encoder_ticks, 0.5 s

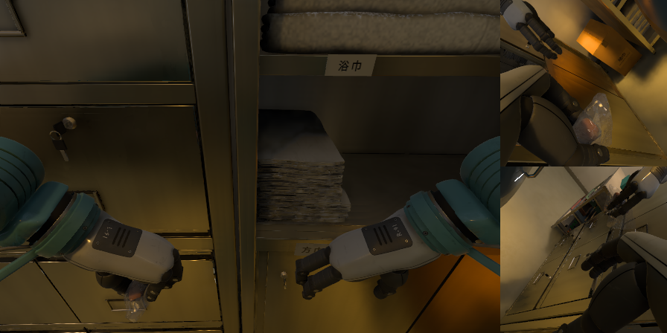R joints 64 51 -40 139 93 -82 -10, 315 -126 306, 18 0 -98, 3 100 1, 83, tips 15 -2 125, 21 96 125, 4 96 125. L joints 87 60 -67 139 97 -66 -11, 314 127 303, 18 1 -98, -4 100 0, 9, tips 15 -18 124, 20 -39 121, 5 -44 124. Torso joints 398. Base. Head 0 32. Camera 129 2 616, 85 0 -52, 0 -100 0
2776,2632,1595,3633,3109,1113,1930,83,15,-2,125,21,96,125,4,96,125,3035,2732,1288,3635,3156,1298,1922,9,15,-18,124,20,-39,121,5,-44,124,398,0,0,2048,2048,2407

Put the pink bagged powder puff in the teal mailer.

2773,2637,1598,3633,3111,1115,1925,83,15,-3,124,21,97,125,4,97,125,3036,2726,1287,3634,3154,1296,1926,0,16,-25,123,20,-40,122,4,-43,124,398,-8,65,2052,2046,2407
